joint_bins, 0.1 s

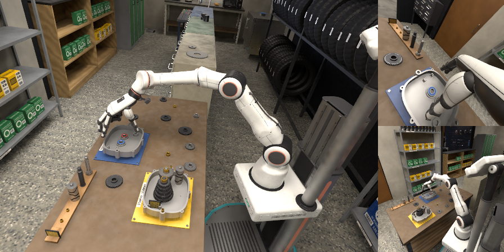R joints 30 40 67 20 59 -73, 764 -263 110, 1 6 -100, 98 20 2, 136, tips 22 -16 175, 34 148 177, 9 149 178, -14 57 94, -30 55 85. Torso joints 461. Base. Camera 631 722 839, -18 -80 -57, -98 14 10

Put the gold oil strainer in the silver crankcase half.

128 128 128 128 128 128 255 128 128 128 128 128 128 128 128 128 128 128 128 128 128 128 128 128 130 128
